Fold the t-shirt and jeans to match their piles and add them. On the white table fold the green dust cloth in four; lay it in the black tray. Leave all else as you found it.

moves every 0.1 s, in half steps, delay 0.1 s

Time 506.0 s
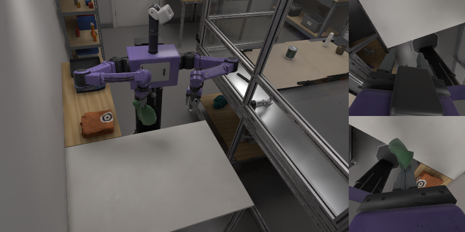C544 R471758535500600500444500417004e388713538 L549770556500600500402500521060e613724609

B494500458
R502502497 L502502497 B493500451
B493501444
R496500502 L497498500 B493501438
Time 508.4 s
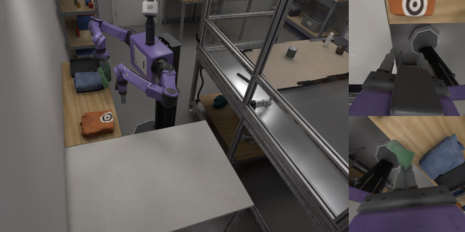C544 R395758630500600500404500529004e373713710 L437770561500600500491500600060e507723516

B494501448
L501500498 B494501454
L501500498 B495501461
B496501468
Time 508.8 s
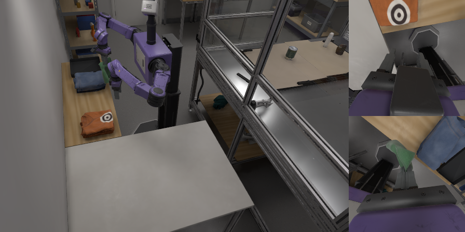C544 R395758644500600500409500542004e384713726 L428770570500600500505500600060e491723515

R501500498 B497501475
L501500498 B498501482
R500500497 B499501490
L501500498
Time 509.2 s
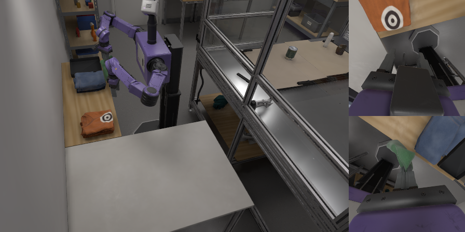C544 R396758649500600500412500547004e389713732 L425770574500600500510500599060e485723516

hold
L501500498
hold
hold
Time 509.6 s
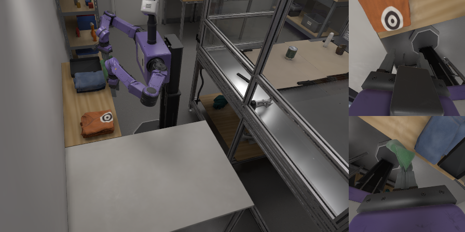C544 R396758649500600500412500547004e389713732 L424770574500600500510500599060e485723516

B500500500
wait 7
R491500526500494497500
R482500552500486497500
R476502574498480496500
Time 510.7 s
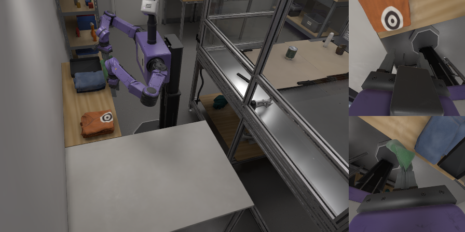C544 R396758650500600500411500546004e390713733 L424770574500600500510500599060e485723516

R474504580498478496500
R474504580499478494500
R474506577501480496500
R475506576501480496500
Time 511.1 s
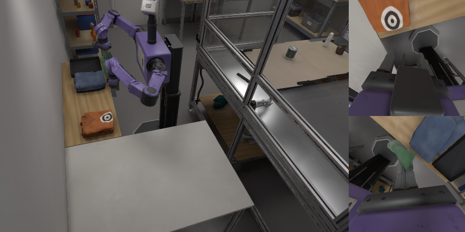C544 R391759664503600499406503534004e398716749 L424770574500600500510500599060e485723516

R475508576501480496500
R475508578499478494500
R475510578499478494500
R475510576499478494500
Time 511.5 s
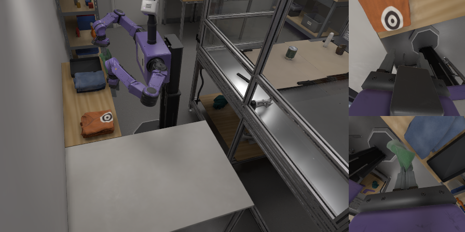C544 R387760675506600499403506524004e405719756 L424770574500600500510500599060e485724516

R473510574501478496500
R474510573500478497500
R475512576501478496500
R475512576501480496500
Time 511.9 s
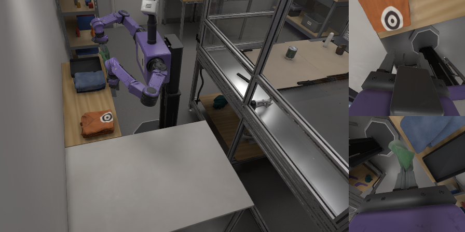C544 R382762688509600499401509511004e413723763 L424770574500600500510500599060e485723516

R475514576501480496500
R474516577502482494500
R473518579502482494500
R472520583502482494500
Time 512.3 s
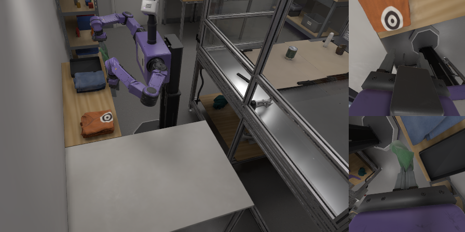C544 R378764701511599500401511499004e419727768 L424770574500600500510500599060e485723516

R471522585500482493500
R471524585500482493500
R472528583503482492500
R474530577502482494500
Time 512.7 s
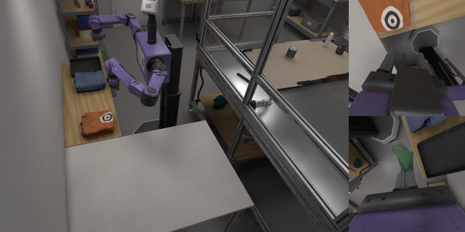C544 R373768715516599501402516489004e425731770 L424770574500600500510500599060e485723516

R474532573502482494500
R478536565502482494500
R481538558502482494500
R483542547503484492500
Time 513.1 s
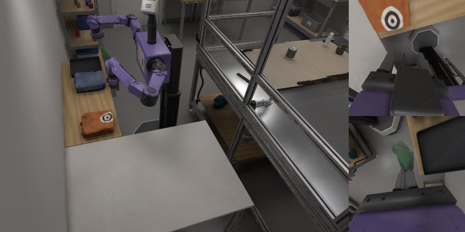C544 R368774729520598504405520478004e427733771 L424770574500600500510500599060e485723516

R485548538503486490500
R482556529504490488500
R479566522505492486500
R475576514505494486500
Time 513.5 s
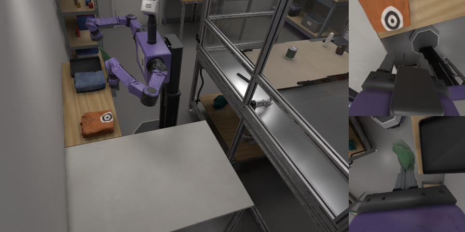C544 R365783736525596508408526471004e425732770 L425770574500600500510500599060e485723516

R477578508505496486500
R483558503504496491500
R492530501
hold
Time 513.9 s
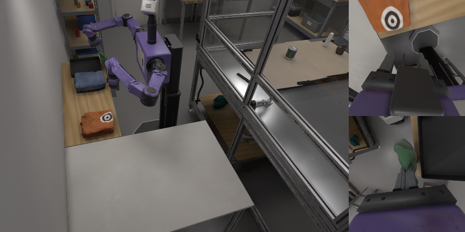C544 R362794737533594511411534469004e418731767 L424770574500600500510500599060e485723516

hold
hold
R500500500
hold
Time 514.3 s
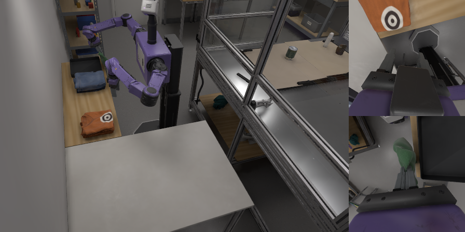C544 R362795737532594512411534469004e418731767 L425770574500600500510500599060e485723516

hold
hold
hold
hold
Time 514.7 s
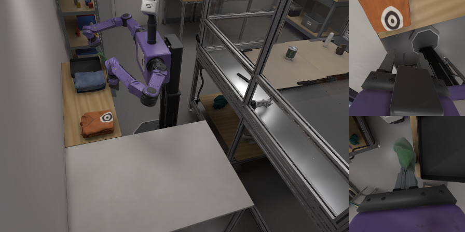C544 R362795737532594512411534469004e418731767 L424770574500600500510500599060e485723516

hold
R486502495500500497500
R474506491501500496500
R465510487502500494500
R463512486502500494500e456496473
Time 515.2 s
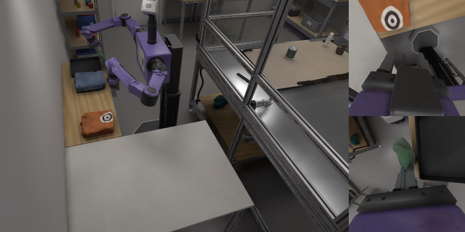C544 R358796736534593512412536469004e414730765 L425770574500600500510500599060e485723516

R465512487502500494500
R467514488502500494500
R467514488
R467514488
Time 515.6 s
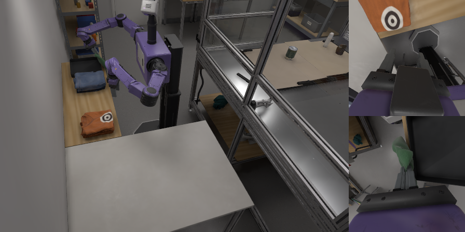C544 R352798734538592513413540470004e407729759 L424770574500600500510500599060e485724516

R467516488
R467516488500500503500
R468518489499500504500
R468520489
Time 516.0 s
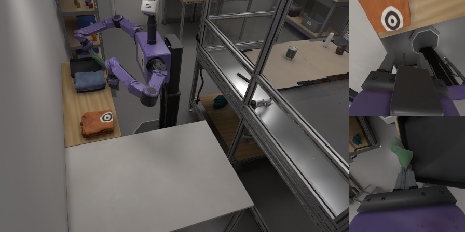C544 R347801732537592513413539470004e402730755 L424770574500600500510500599060e485724516

R468520489498500506500
R468522489
R467520488498500506500
R468522489
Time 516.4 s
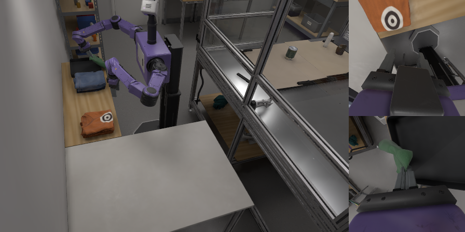C544 R341804730535593512412537470004e398731751 L424770574500600500510500599060e485724516

R468520489499500504500
R468522489499500504500
R468520489498500506500
R468520489497500508500
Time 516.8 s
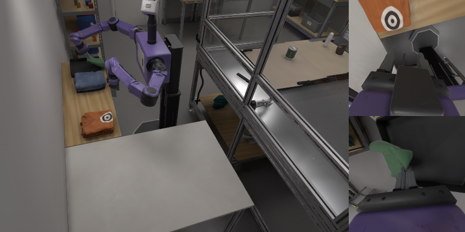C544 R336808728533594511411535470004e395732746 L424770574500600500510500599060e485724516

R468520489496500509500
R468520489496500512500
R468520489496500512500
R467518488496500512500
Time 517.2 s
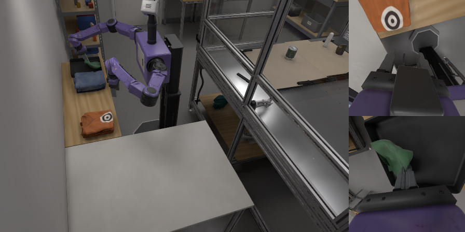C544 R330811726527596509409529469004e393734743 L424770574500600500510500599060e485724516

R467518488496498509500
R468518489497498510500
R479514492
R489508495499500504500
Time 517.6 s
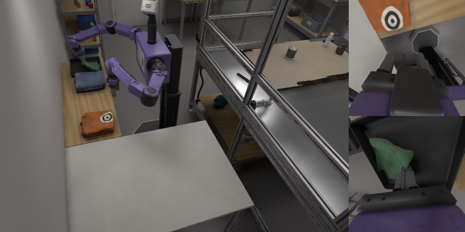C544 R326814725522597508408524468004e391736741 L424770574500600500510500599060e485724516

hold
hold
hold
R495500496499500502500
R489500495498500503500
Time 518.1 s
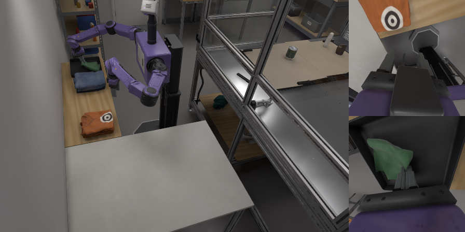C544 R325815724521597508408523468004e391736740 L424770574500600500510500599060e485724516

R484502491498500506500
R483504490498500506500
R482504487497500508500
R482504487497500508500
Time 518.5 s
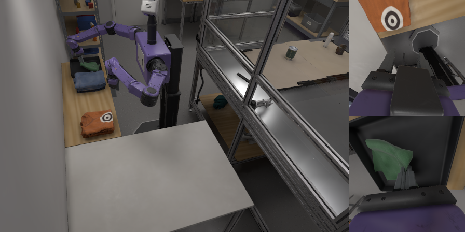C544 R322815722518598506407519468004e390737739 L424770574500600500510500599060e485724516

R484504488497500508500
R484506488498500506500
R487506488498500506500
R485506487498500506500
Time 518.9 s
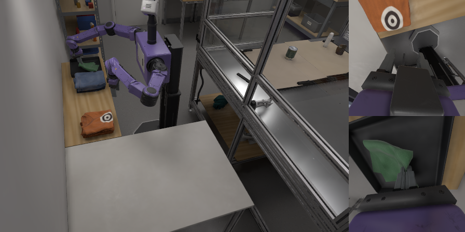C544 R319816720514599505407515468004e389738737 L424770574500600500510500599060e485724516

R485506487497500508500
R485506487497500508500
R485508487497498508500
R487508488498500506500
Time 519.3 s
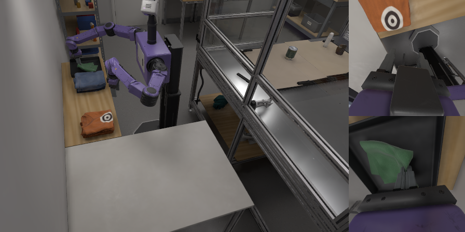C544 R317817718510599503406511467004e389739736 L424770574500600500510500599060e485724516

R491506491499500504500
hold
hold
hold
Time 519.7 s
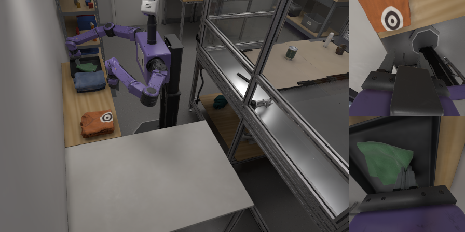C544 R316818717508600503406509467004e389739736 L424770574500600500510500599060e485724516

R499504502
R496510502500500503500
R493516503499500504500
R495518504498500506500
R496518505
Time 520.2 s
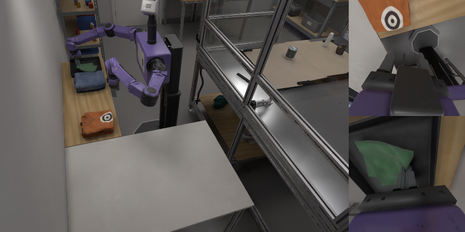C544 R315820717507600503406507467004e389740736 L424770574500600500510500599060e485724516

R498516503498500506500
R498516503498500506500
R499516502497500508500
R500518503497500508500
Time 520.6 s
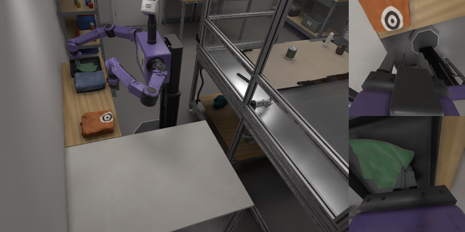C544 R314822718504600502406504468004e389741737 L424770574500600500510500599060e485724516

R499518502497500508510
R496512502498500506508
R494506498499500504507
R492502497499500504500
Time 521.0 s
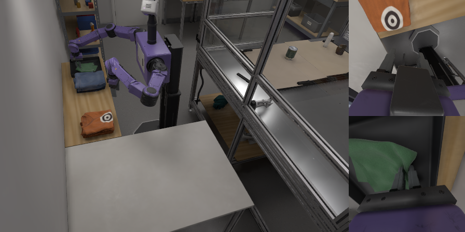C544 R314825718500600500405500467012e391742739 L424770574500600500510500599060e485724516

R491500496498500503509
R490500497
R490498497499500502508
R488498496500500503500
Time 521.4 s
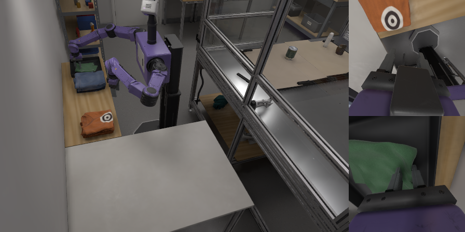C544 R312826718498600499405498467035e390743738 L424770574500600500510500599060e485724516

R489498495500500503508
R489498495499500504500
R491500496498500503506
R490500497
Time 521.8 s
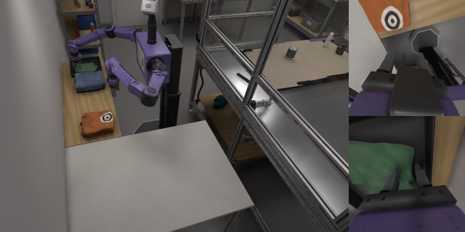C544 R311825717496600499406496467049e390743737 L424770574500600500510500599060e485724516

R491500499499500502500
R494498498
hold
hold
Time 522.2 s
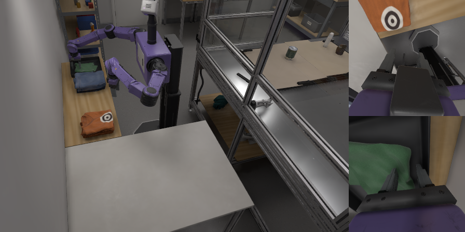C544 R309825717495600498406495468049e389743736 L424770574500600500510500599060e485724516

hold
hold
R500480500
R502462501e505490516
R503446502
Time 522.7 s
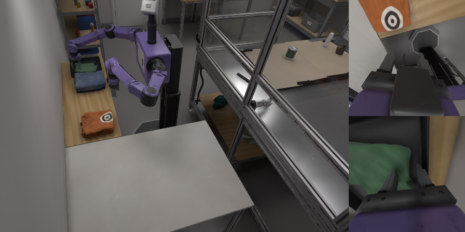C544 R309823716495600498406495467049e390742737 L424770574500600500510500599060e485724516

R508446503500500500505
R511448505501504498500
R516450509501506498508
R521452515501510496500
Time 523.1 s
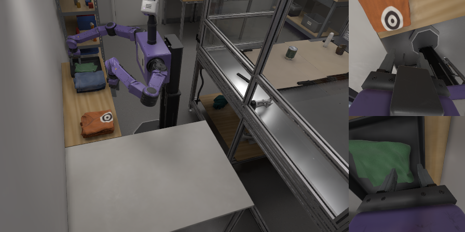C544 R311814717495600499405495469058e391739741 L424770574500600500510500599060e485724516

R526454522501510496504
R532456528501510496500
R535458530501510496505
R537462534501510496500
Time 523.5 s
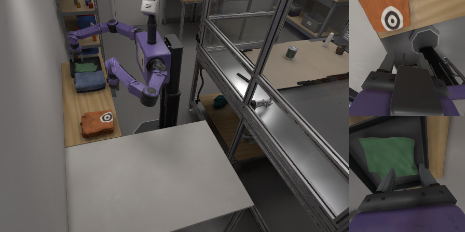C544 R315807721497600499404497474068e394736745 L424770574500600500510500599060e485724516

R539466535501510496504
R539474535501512496500
R539482535501514496504
R539488535500520497500
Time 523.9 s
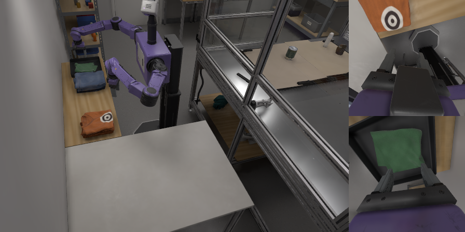C544 R321802727499600500402499480076e400733752 L424770574500600500510500599060e485724516

R537490537501526498504
R539492541500530500500
R538494540500528500500
R529498528500520500500
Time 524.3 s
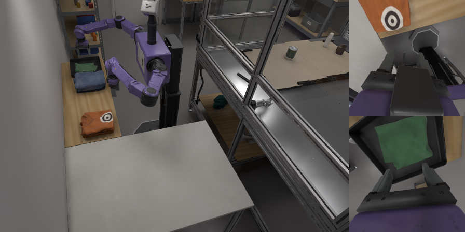C544 R328800734499600500400499497079e408732760 L424770574500600500510500599060e485724516

hold
hold
hold
R507502500501514498497
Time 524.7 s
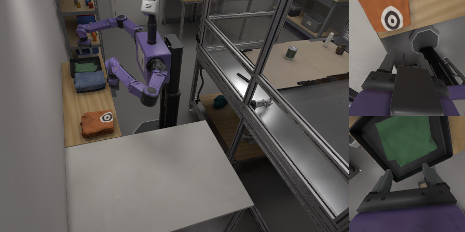C544 R330800736500600500400500501079e409732762 L424770574500600500510500599060e485724516

R519502501501526498495
R525506503503536500500
R528510503503540500500
R526516502503540500500
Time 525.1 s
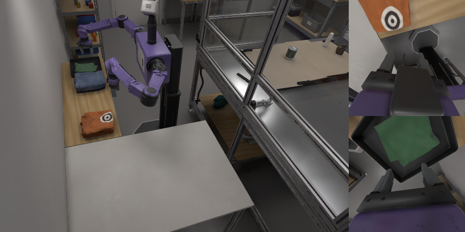C544 R333800736500600501401500516074e411732763 L424770574500600500510500599060e485724516

R524520500503540500496
R523524502503540500500
R523524502503540500497
R522528504503540500500
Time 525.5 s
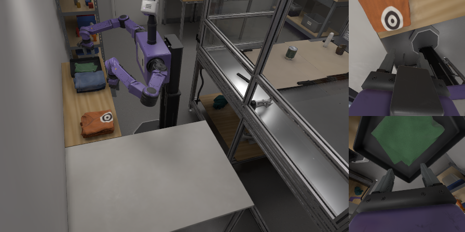C544 R337804736501600503408500539067e413733764 L424770574500600500510500599060e485724516

R522530504503540500500
R519532504503540500500
R519532504503540500496
R516534505503536500500
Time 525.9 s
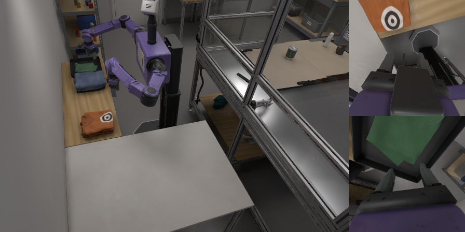C544 R341810737502600504421499562063e415734766 L424770574500600500510500599060e485724516

R518536506501530498500
R516542505500518500500
R516548505
R515554503
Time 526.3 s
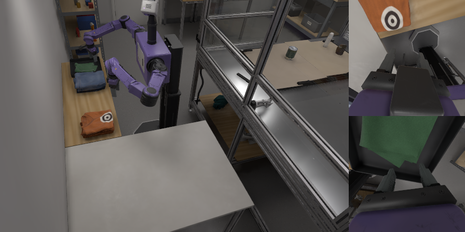C544 R343815738503600504430499572063e416734766 L424770574500600500510500599060e485724516

R514556505
R508540503
hold
hold
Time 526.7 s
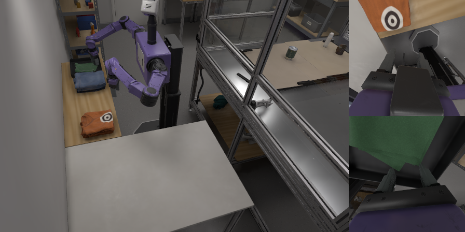C544 R345824739503600504430499572063e415736765 L424770574500600500510500599060e485724516

hold
hold
R500504500
R500508500
R500512500
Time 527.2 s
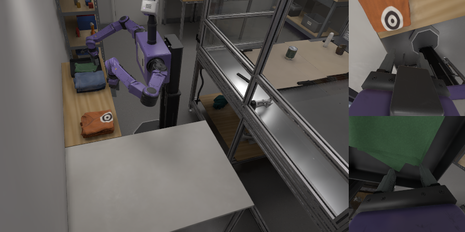C544 R346825739503600504430499572063e415736765 L424770574500600500510500599060e485724516

R498514499
R500516497
R500516497
R501514498
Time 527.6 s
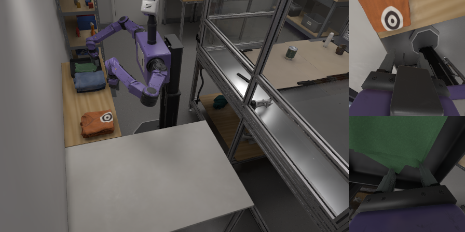C544 R345827738503600504430499572063e414736765 L424770574500600500510500599060e485724516

R500510500
R500506500
hold
hold
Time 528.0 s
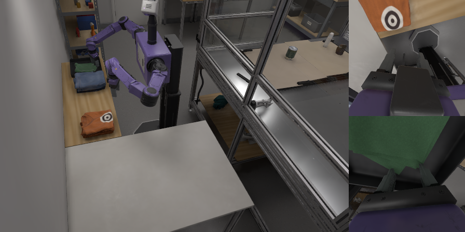C544 R345828738503600504430499572063e414736764 L425770574499600500510500599060e485724516

hold
R499504502503500500495
hold
R498504503503500500497
R496504505500500500500
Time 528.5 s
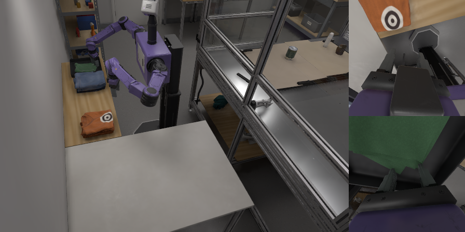C544 R345828738503600505430499572056e414736764 L425770574500600500510500599060e485724516

R495504506500500500495
R495504506
R495504506500500500496
R495504506
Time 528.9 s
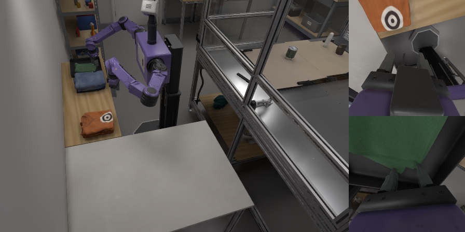C544 R344828739503600504430499572047e413737764 L425770574500600500510500599060e485724516

hold
R496504505
hold
hold
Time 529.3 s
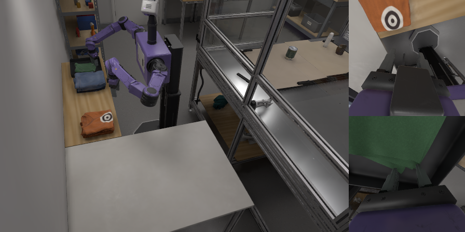C544 R344828739503600504430499572047e413737764 L425770574500600500510500599060e485724516

hold
R499504502503500500496
R498504503503500500490
R496504505501500498495
R495504506500500500497
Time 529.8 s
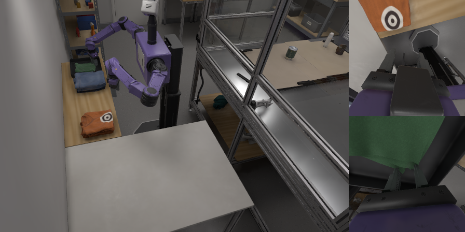C544 R344828740503600505430498572037e413737764 L425770574500600500510500599060e485724516

R495504506
R495504506500500500495
hold
R498504506501500498496
